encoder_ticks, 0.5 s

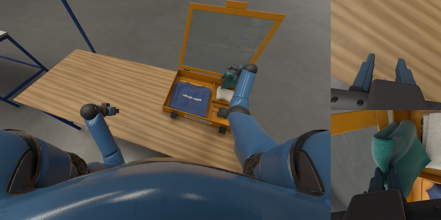R joints 27 46 56 7 -61 80, 761 -535 178, 63 -21 -75, -71 24 -66, 11. L joints 25 -3 133 13 -102 -19, 449 338 161, 50 0 -86, 1 -100 0, 40. Torso joints 679. Base. Head 0 60. Camera 97 0 788, 50 0 -87, 0 -100 0
2354,2573,2680,2123,1358,2962,11,2336,2013,3562,2191,889,1832,40,679,0,0,2048,2049,2731

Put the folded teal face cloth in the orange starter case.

2353,2569,2647,2129,1411,2956,7,2336,2013,3562,2191,889,1832,40,679,0,0,2048,2050,2730
